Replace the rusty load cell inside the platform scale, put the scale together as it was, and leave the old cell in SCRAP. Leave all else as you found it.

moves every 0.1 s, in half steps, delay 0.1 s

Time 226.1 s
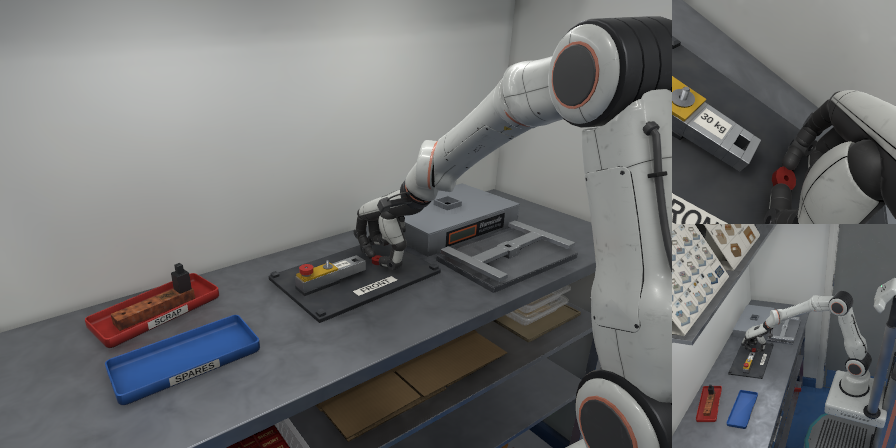C524 R518629492498600503443497582008t524546654i525588656m509562590r486559580l469559573e569516379

R483452483
R463454472
R442454456
R431462445
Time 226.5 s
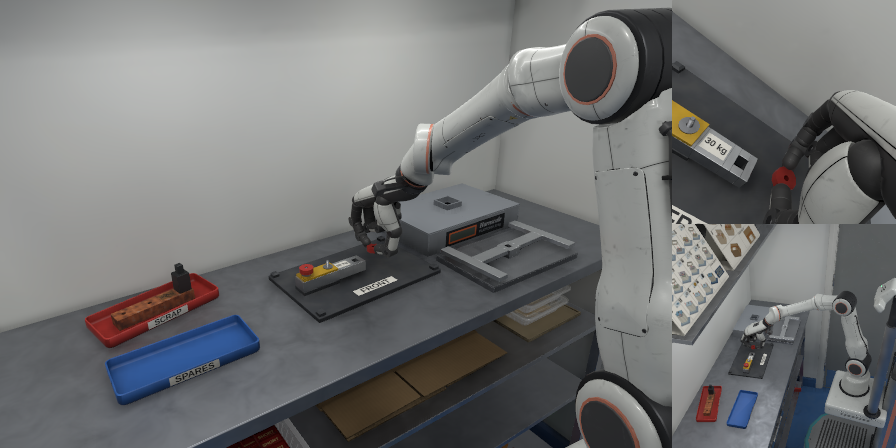C524 R514620489498600503443496582009t524546654i525588656m509564589r486561580l469559572e569514374

R428470442
R436480451
R450486462
R462494470
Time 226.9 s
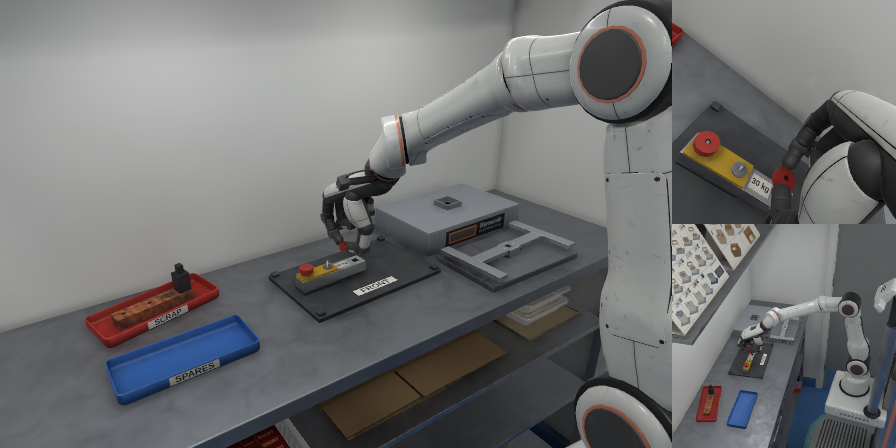C524 R499613478498600503443496582009t524546654i525588656m509564589r486561580l469559572e568512366

R467500473
R477506480499498501500
R489512489
R500512497
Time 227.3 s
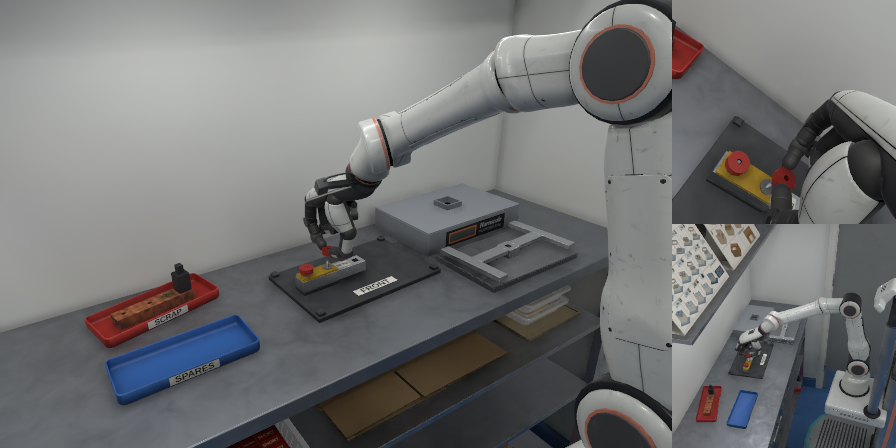C524 R491613472498600503443497582009t524546654i525588656m509564589r486561580l469559572e567512365

hold
hold
hold
R501500499
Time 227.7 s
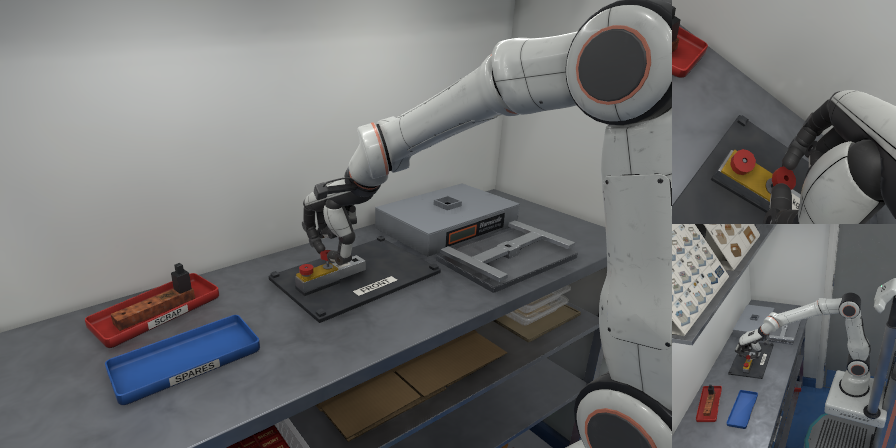C524 R491615472498600503442497582009t524546654i525588656m509564589r486561580l469559572e567512365

R501502499500502500500
R501504499
R501506499
R501506499
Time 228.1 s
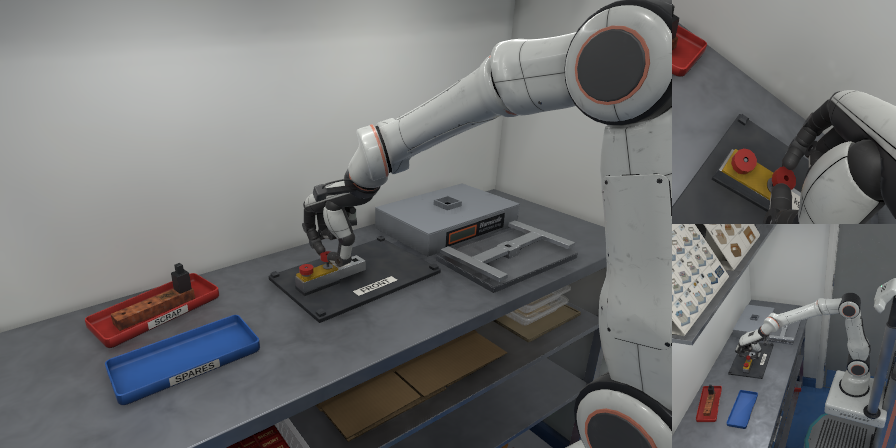C524 R491616472498600502443497582009t524546654i525588656m509564589r486561580l469559572e567512365

R501504499
R501502499
R501502499
R501502499
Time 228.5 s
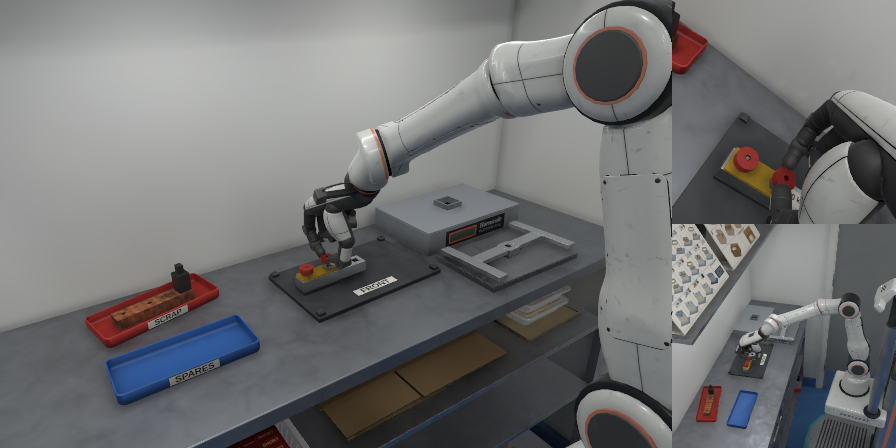C524 R491617472498600503443497582009t524546654i525588656m509564589r486561580l469559572e566512366

R501502499
R501502499
R501506499
R501506499
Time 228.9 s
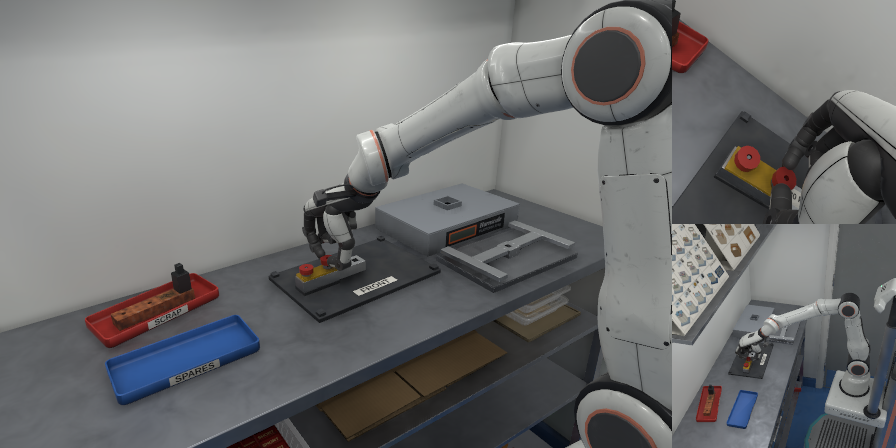C524 R491618472498600503443497582009t524546654i525588656m509564589r486561580l469559572e566512366

R501504499
R501502499
R503502497
R501498499
hold
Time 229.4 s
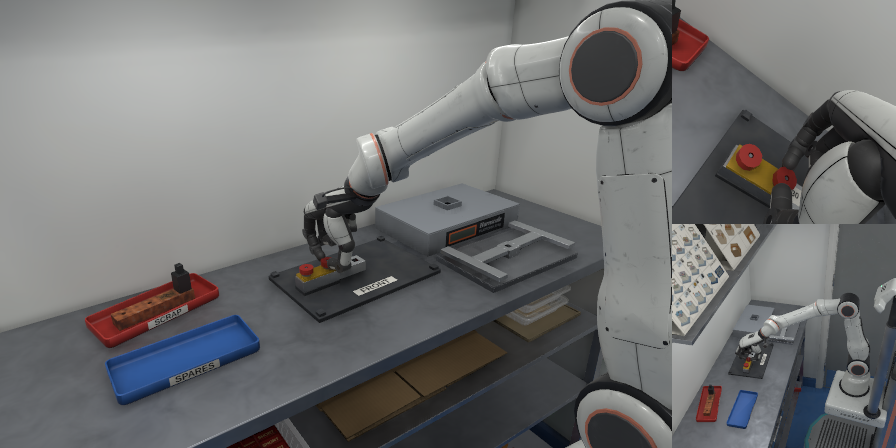C524 R491619472498600502443497582008t524546654i525588656m509564589r486561580l469559572e566512367

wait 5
Rt500501500i500498500
Rt500499500i500501500
hold
Rt500498500i500502500
Rt500498500i500502500
Rt500496500i499504500
Rt500493501i499505500m500498507r500499502l501498505
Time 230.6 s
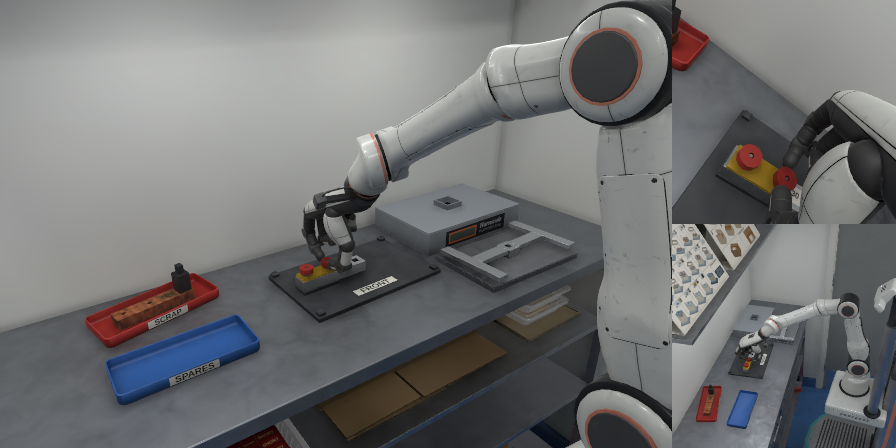C524 R491619472498600502443497582012t524544654i525591656m509564589r486561580l469559572e566512367

Rm500499508r500497509l500498504
Rm500500508r500498506l501498508
Ri500501500m500500509l501499506
Rr500500503l500500504
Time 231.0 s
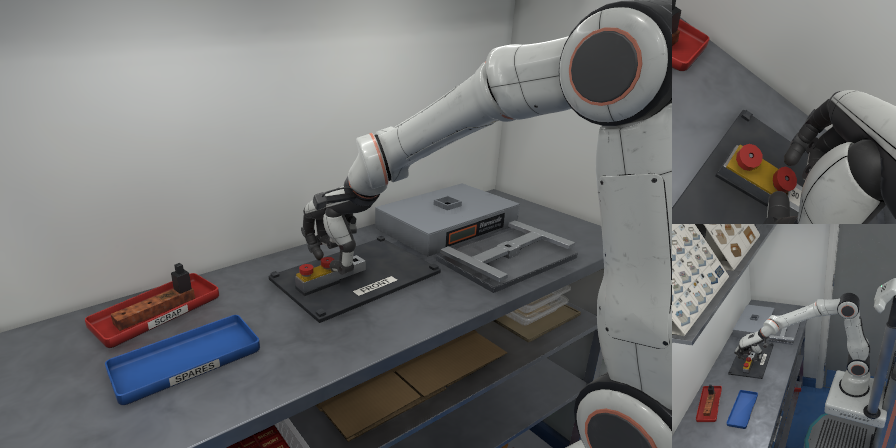C524 R491619472498600503443497582021t524537655i524596656m509563598r486558587l469556579e566512367

Rm500499505l500500503
Rr500500503
Rm500500501r500500503
R503480497r500500503l501499501
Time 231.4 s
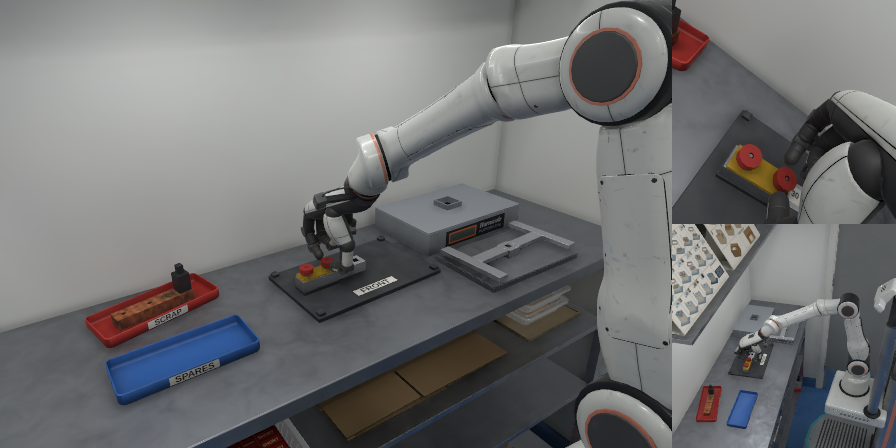C524 R491619472498600503443497582021t524537655i524596656m509561605r486558590l469556583e566512367

R503456497m500500501l501499501
R501442499r500499502
R503444500
R503460500
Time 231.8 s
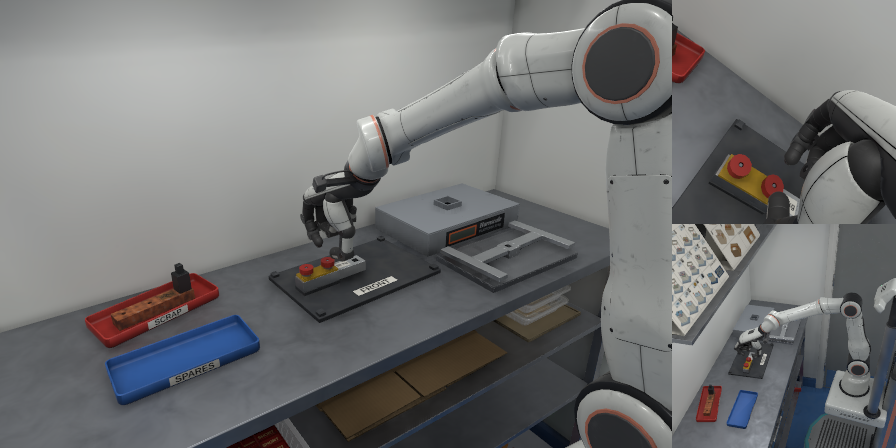C524 R491610472498600503443497582021t524537655i524596656m509561605r486557593l470555584e568511364

hold
R501498499
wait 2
Rt500498502i499503504
Rt500488513i497516515
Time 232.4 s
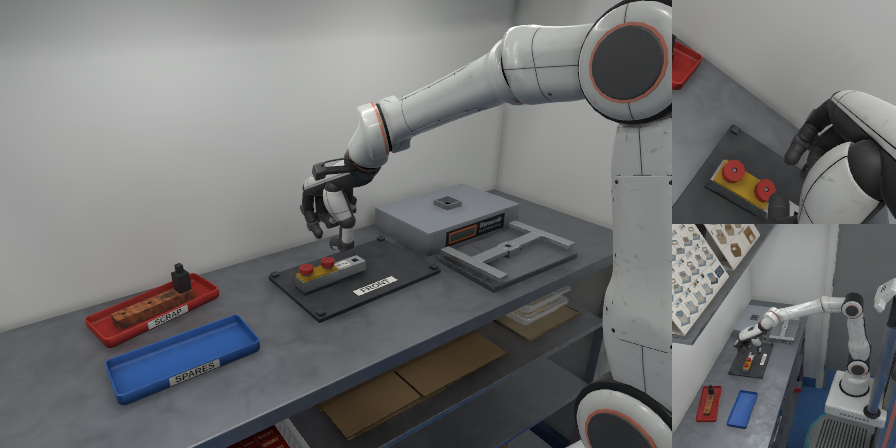C524 R491607472498600503443497582021t524537655i524596656m509561605r486557594l470555584e568511363

Rt500469522i497535521
Rt500458517i499539514
Rt499464506i501528504
Rt498480499i501516498
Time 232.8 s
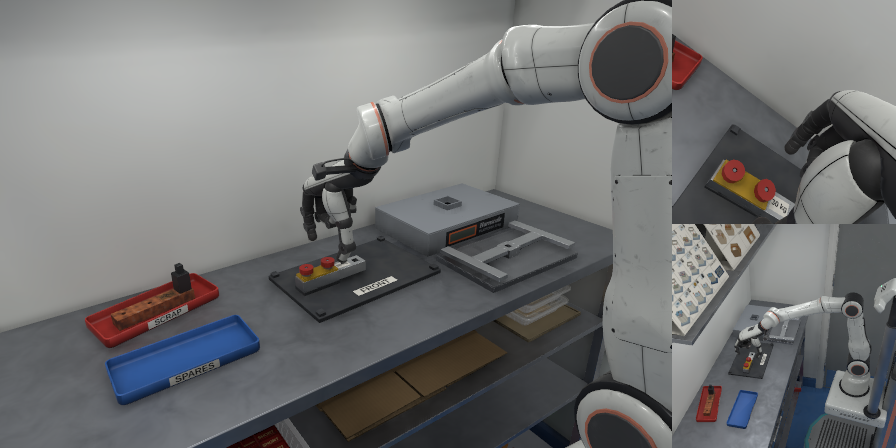C524 R491607472498600503443497582058t524514674i520626677m509561605r486557594l470555584e568511363

Rt498491498
hold
Rt499504501i500499500
R508494497501500501500t500511501i500494502
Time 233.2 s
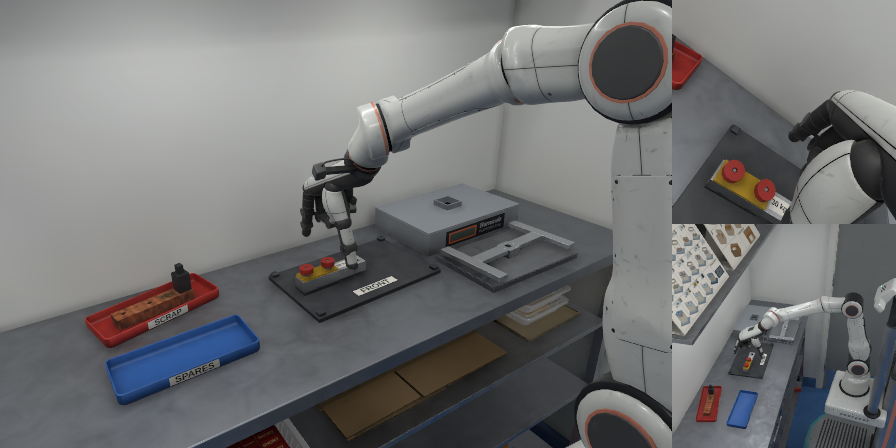C524 R491607472498600503443497582098t521485675i521648676m509561605r486557594l470555584e568511363

R520490494504500504500t500516501i500489502
R527486493507500504500t500512500i500485501
R527486493506500503500t500511500i500488500
R517488494t500512500i500491499
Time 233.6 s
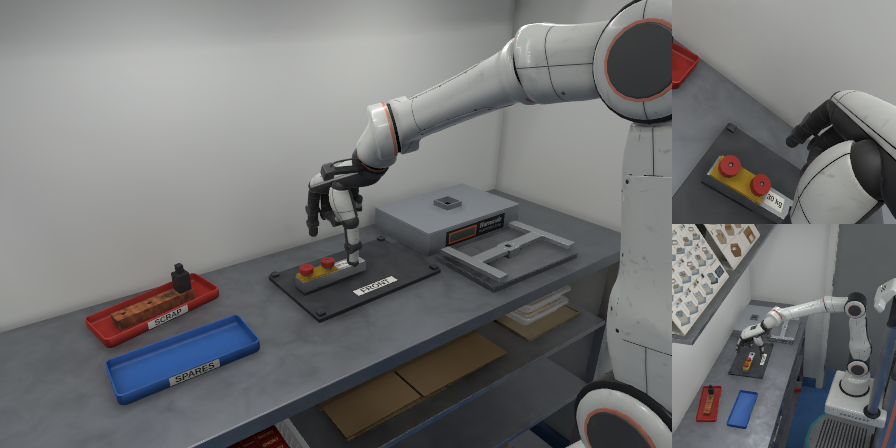C524 R494606471496600505443494582079t521499677i521638679m509561606r486557594l470555584e571510359

Rt500514500i500489500
R503498500500500500500t500512500i500488500
Rt500510500i500488500
Rt500508500i500488500
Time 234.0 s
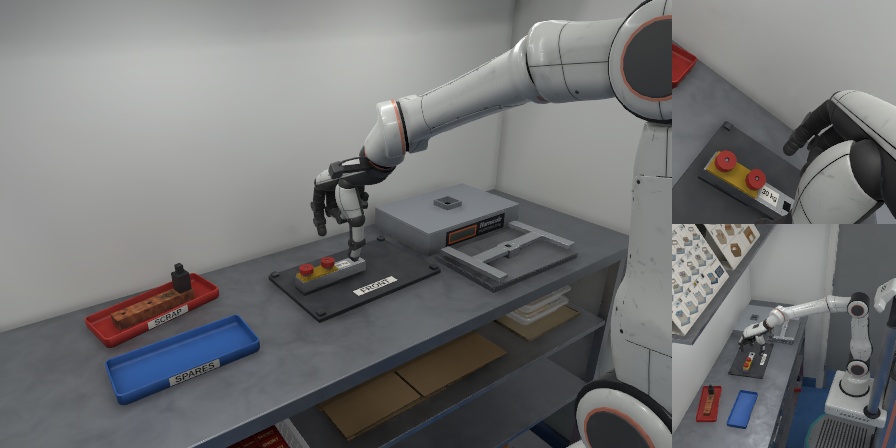C524 R496604471495600507443492582056t521514677i521623678m509561606r486557594l470555584e572510357

Rt500501500i500497500m500500499r500500499
Rt500497500i500499500m500501500r500500501
Rt500501500i500498500
Ri500495500m500500499r500500499
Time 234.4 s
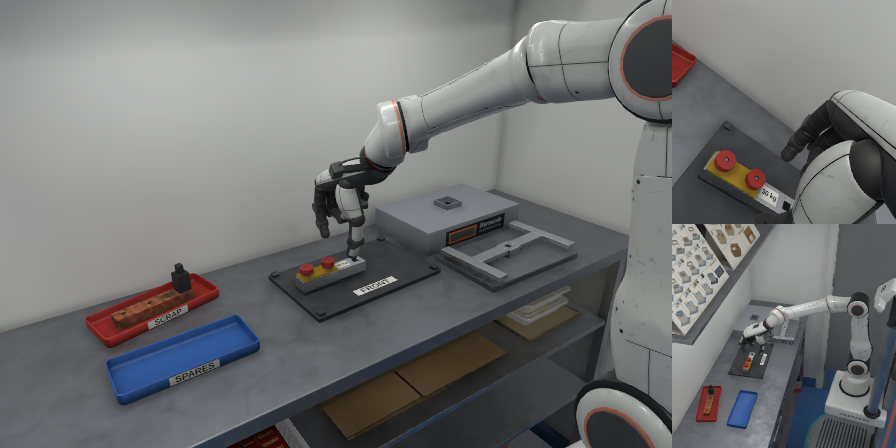C524 R496604471495600507443492582046t521520677i521612678m509562605r486557594l470555584e572510357

Rt500501500i500499500m499500500r500500499
Rt500501500i500499500r500501500
Rt500501500m500500501r500500501
hold
Rt500501500
hold
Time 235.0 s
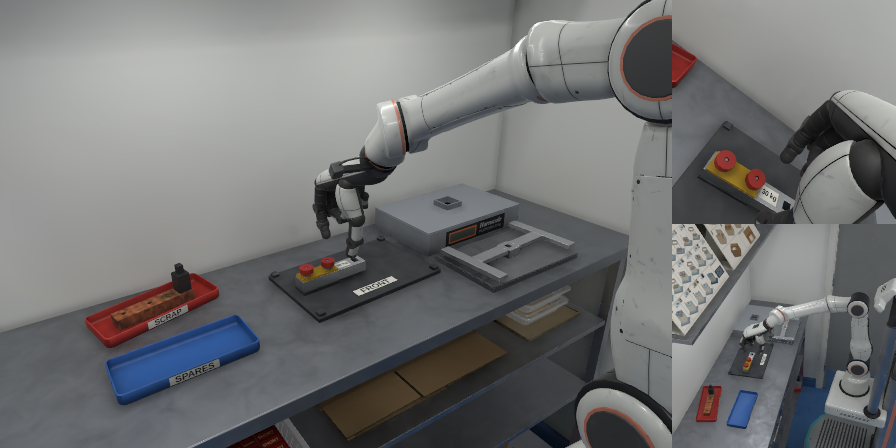C524 R496604471495600507443492582041t521523677i522609678m509562606r486557594l470555584e572510357

hold
R489512492
R479526484501498501500
R483536489
R494538494
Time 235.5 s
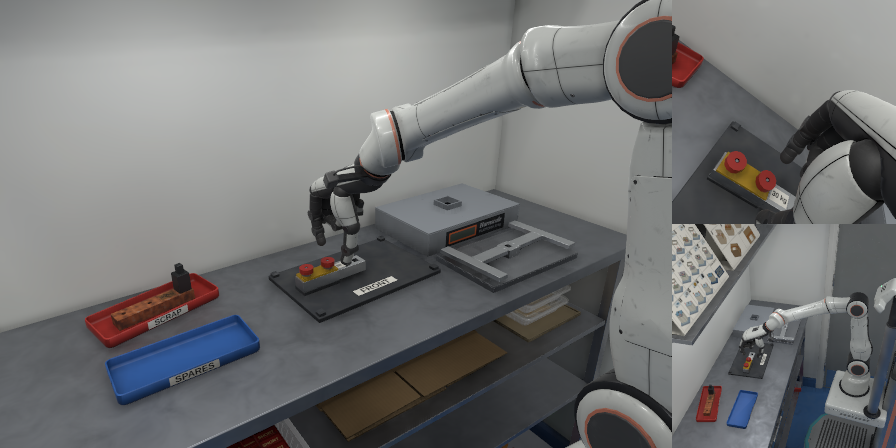C524 R493608469495600507442491581041t521523677i522609678m509562606r486557594l470555584e572510358

R501536499
R503530500
R503516500
hold
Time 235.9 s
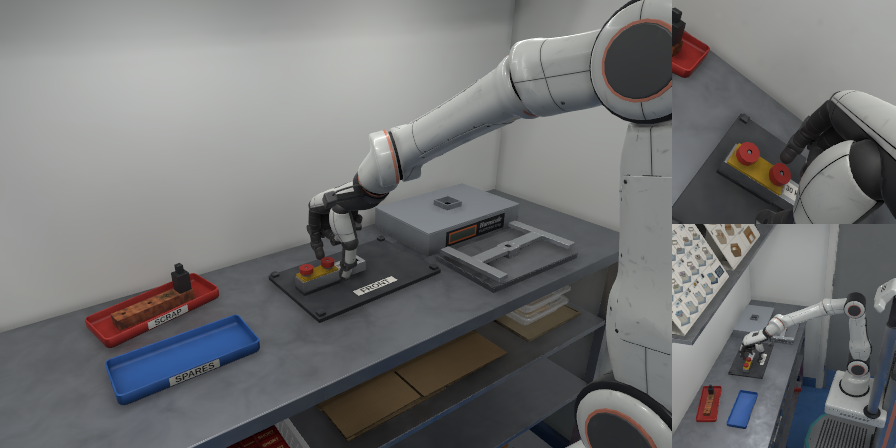C524 R493616469495600507442491581041t521523677i522609678m509562606r486557594l470555584e570511360

hold
R501498499
R504498499
R523498491
R542498486
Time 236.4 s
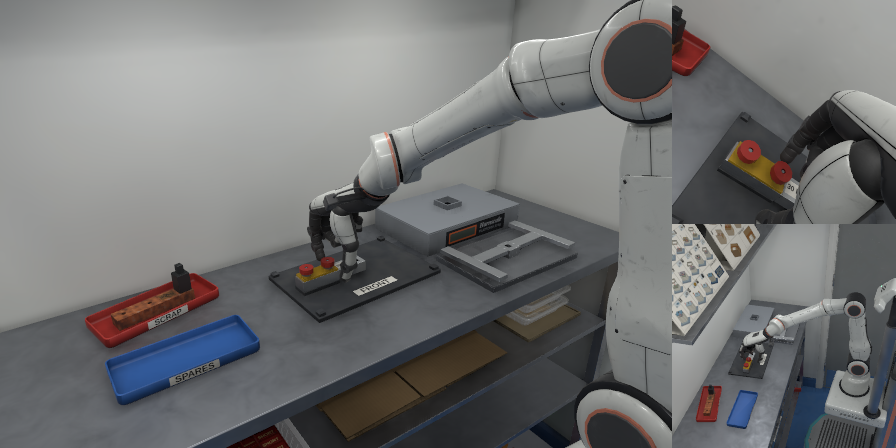C524 R494616469495600507442491581040t521523677i522609678m509562606r486557594l470555584e570511360

R544498484
R534500483
R520500477i501493500
R506500472i501493499
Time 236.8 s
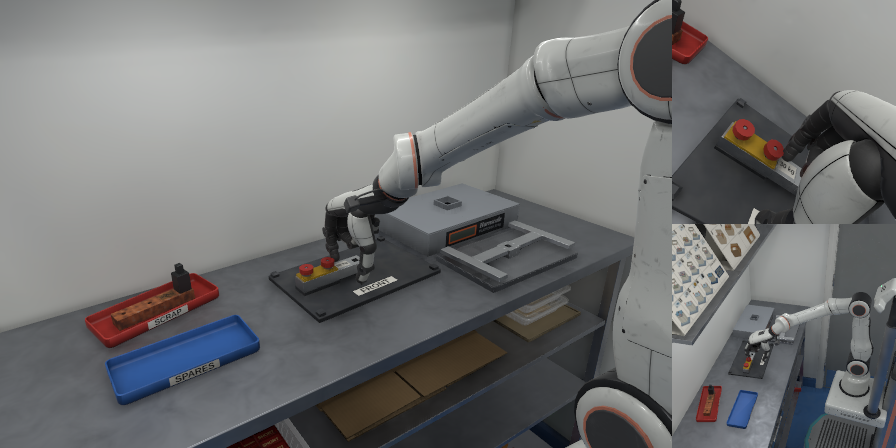C524 R502616466494600508443490581042t521523677i521613678m509562606r486557594l470555584e573510356

R490498470
R477500472
R463500477497498500500i502498500
R458500486i502503501
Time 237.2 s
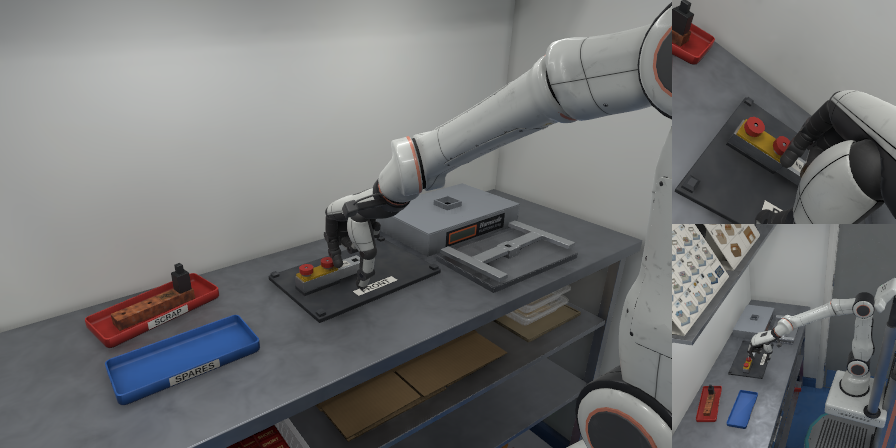C524 R501615461495600508444491582037t521524677i520603677m509562605r486557594l470555584e575509352

R462500501i501507502
R469500511i500510502
R482498518i499512502
R496498524i499510501
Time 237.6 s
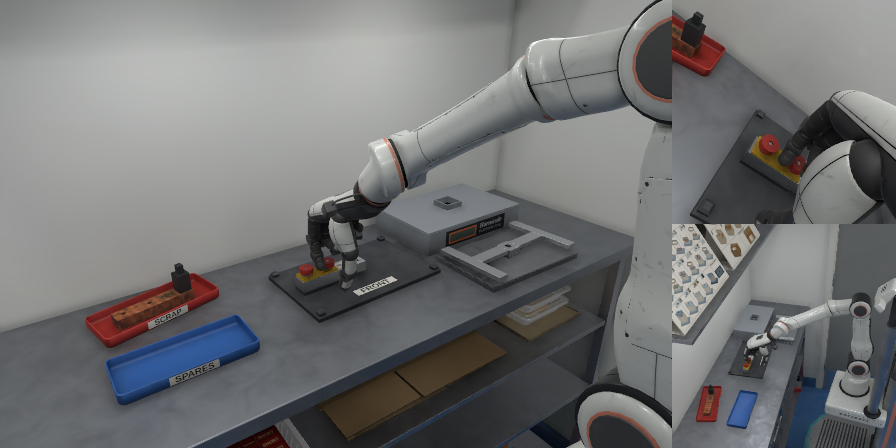C524 R492616461495600507442492581038t521524677i523605678m509562606r486557594l470555584e573510355

R510498527i499507500
R523498525
R534498520i498501499
R540498511i498497499
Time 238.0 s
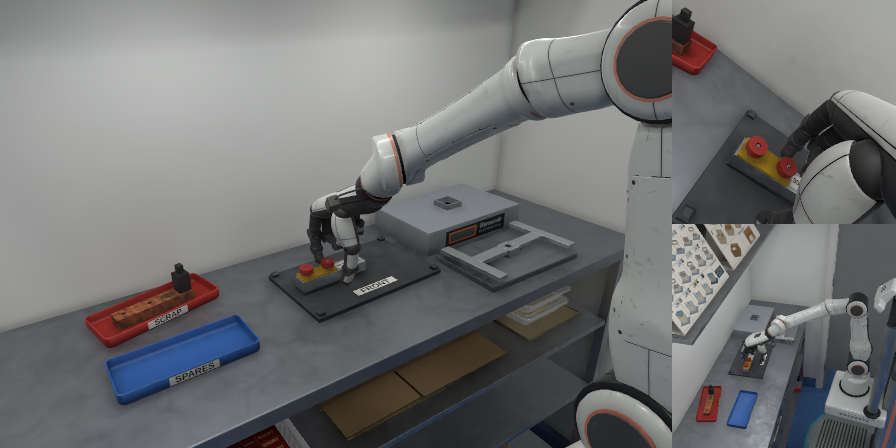C524 R495616466495600506442492581044t521524677i522616679m509562606r486557594l470555584e571510358

R538498499i498494499
R530500487i500492500
R518500479i501491500
R506500475i501493500
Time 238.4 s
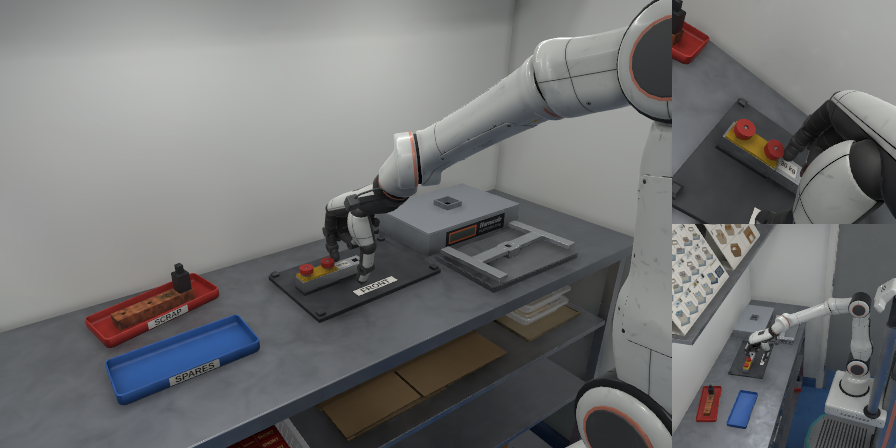C524 R502616465494600507443491581043t521524677i520613678m509562606r486557594l470555584e573510356

R491498472i501493500
R479498473
R465500476i503496500
R455500483i502502500
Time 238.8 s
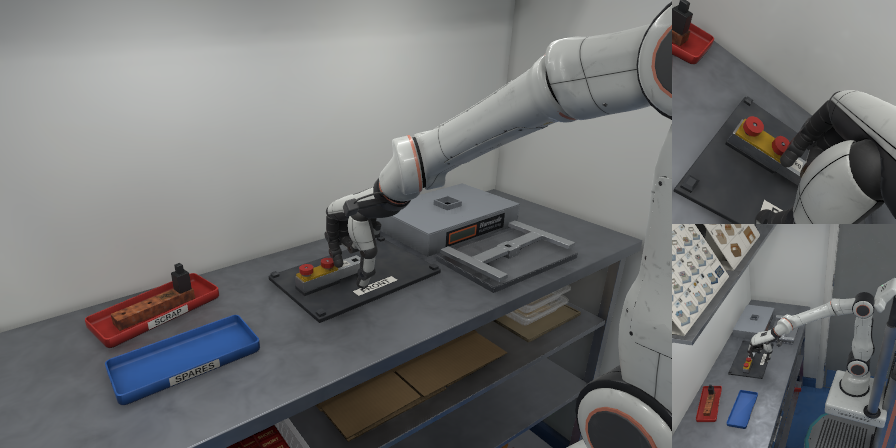C524 R500615461494600507444491582037t521524677i520602677m509562605r486557594l470555584e575509352

R459500499i501506501
R469500511i500508501
R482498521i500510501
R494498525i499509501
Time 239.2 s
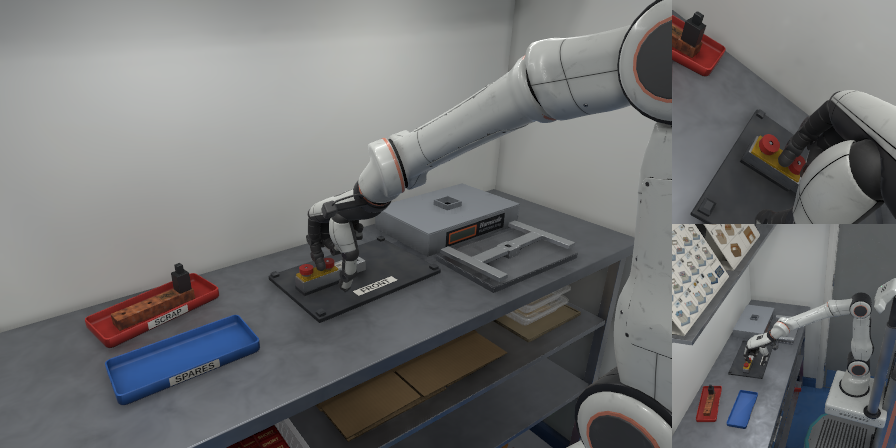C524 R493616460495600507443492582037t521524677i523603678m509562606r486557594l470555584e573510355

R510498527i499508501
R523498525i498506500
R534498520
R540498511i498497499
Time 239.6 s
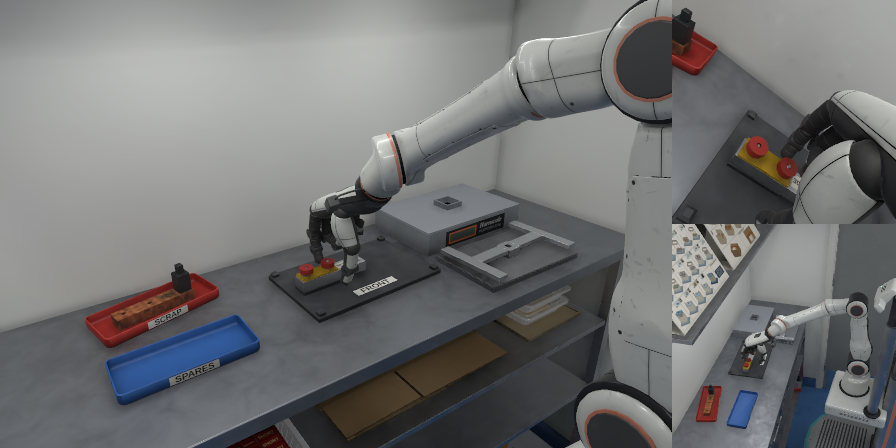C524 R494616465495600506442492581043t521524677i523615679m509562606r486557594l470555584e571510358

R538498499i499494500
R531498489i500492500
R520500480i500491500
R507500473i501491500
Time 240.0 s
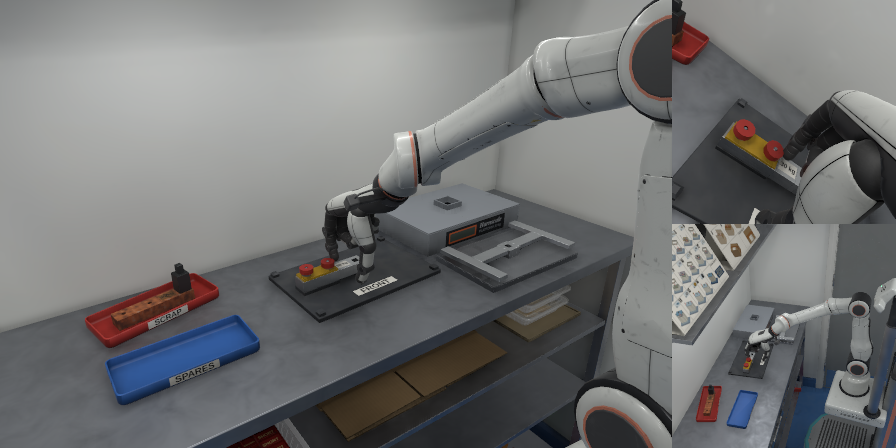C524 R501615466494600507443491581043t521524677i520615678m509562606r486557594l470555584e573510356

R490500470i501492499
R477500475i502495500
R465500479
R459498487i502503501
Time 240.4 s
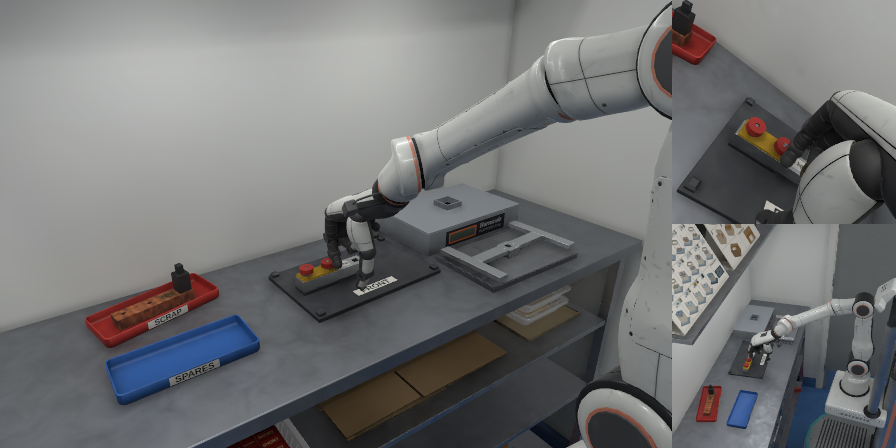C524 R501616461494600507443491582037t521524677i520603677m509562605r486557594l470555584e575509352

R463498500i501507501
R469498511i500510501
R482498521i499511501
R494498525i498509500
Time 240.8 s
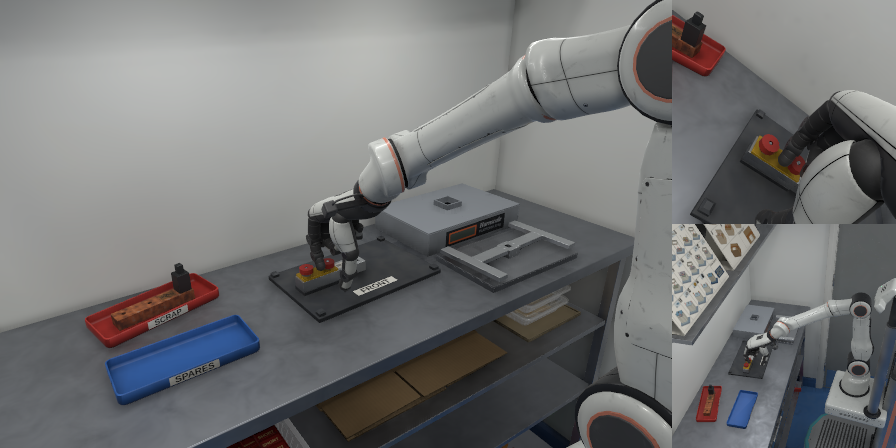C524 R492616461495600506442492581038t521524677i523604678m509562606r486557594l470555584e573510355

R511498525i498508500
R521498524
R518498516
R510498507i499497500
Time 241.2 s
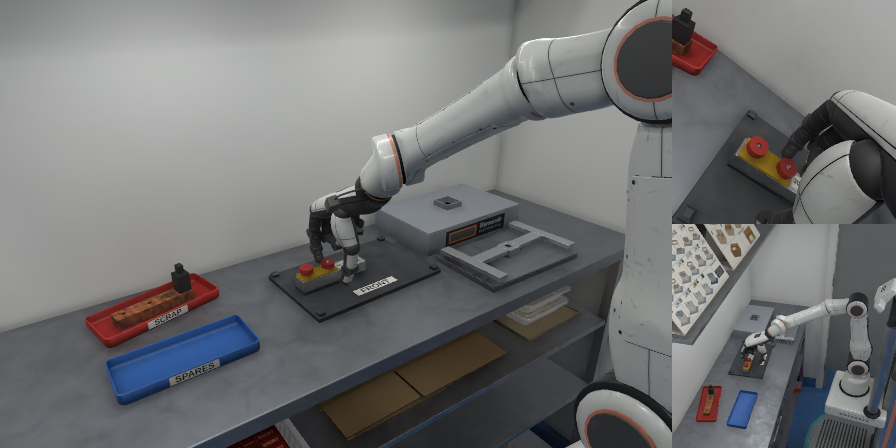C524 R494616465495600506442492581044t521524677i522616678m509562606r486557594l470555584e571510358

Ri499495500
Ri499494500
Ri499493499
R506500500i500492499
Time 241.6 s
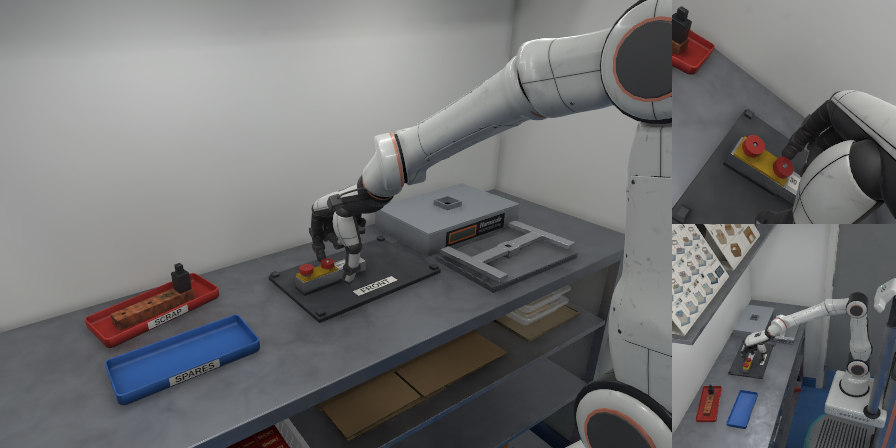C524 R495615466495600506442492581044t521524677i521615678m509562606r486557594l470555584e571510358

R511500500i500491499
R516498501i500490500
R516498501i501489500
R516500499i501488499
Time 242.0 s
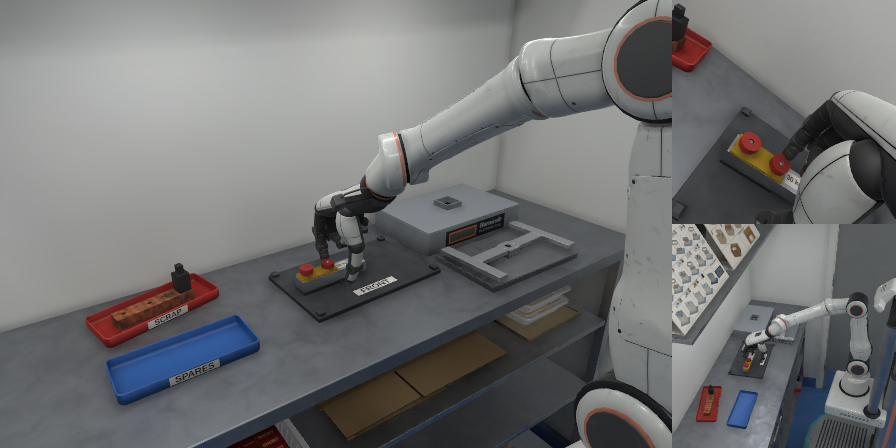C524 R496615467495600507442491581043t521524677i520615678m509562606r486557594l470555584e572510358

R514500497i502487499
R516500496i502486499
R516500493
R514500491i502487499
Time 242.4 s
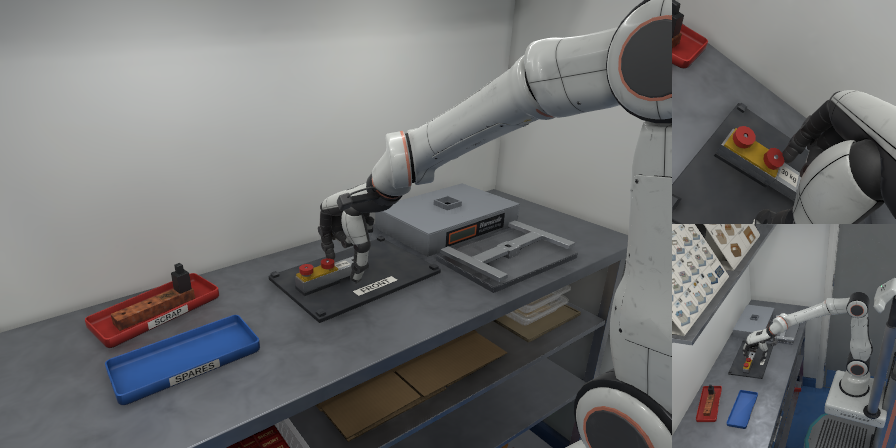C524 R499615467494600507443491582041t521524677i520610678m509562606r486557594l470555584e572510357

R511500491i502489499
R510500490i502492499
R508500489i502496500
R506500489i501499500
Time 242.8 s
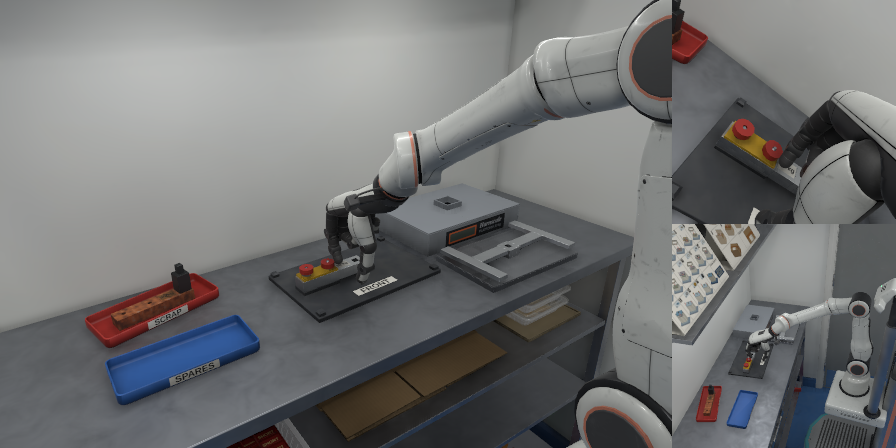C524 R501615466494600507443491582037t521524677i522601677m509562605r486557594l470555584e573510356

R507500490i500503500
R504498490i499507501
R501498490i499508501
R500498489
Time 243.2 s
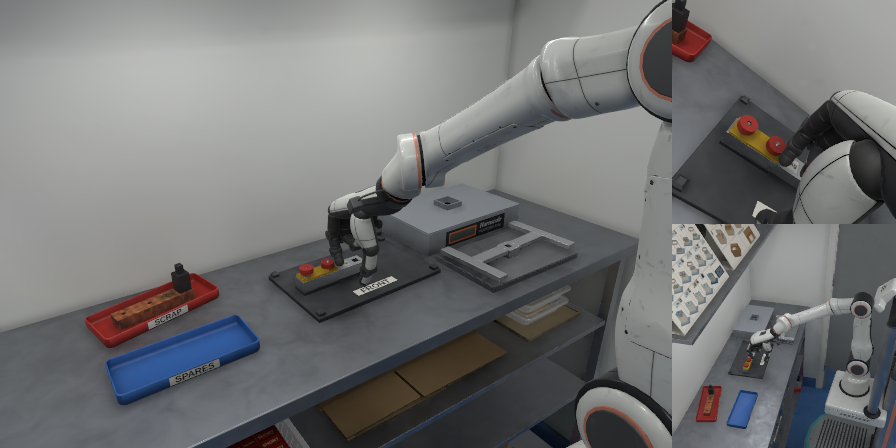C524 R502616464494600507443491581038t521524677i522605678m509562606r486557594l470555584e574510354

R499498487i499504500
R494498489i500503500
R491498489
R489498489
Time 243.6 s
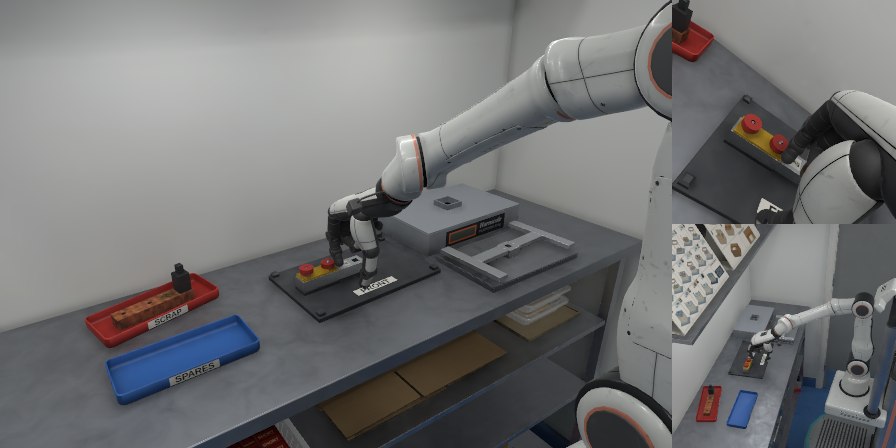C524 R502616462495600507443492582040t521524677i520609678m509562606r486557594l470555584e575509352

R487498487i502501500
R486498489
R483498492i502505501
R483498494i502507501
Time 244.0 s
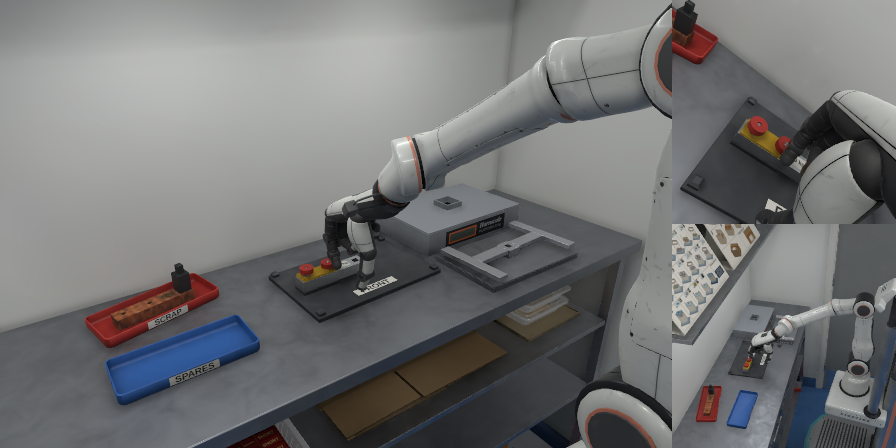C524 R501616460495600507443492582038t521524677i521605677m509562605r486557594l470555584e575509352

R484498496i501508501
R487498499i500508501
R487498499i500509501
R486498500i500511501
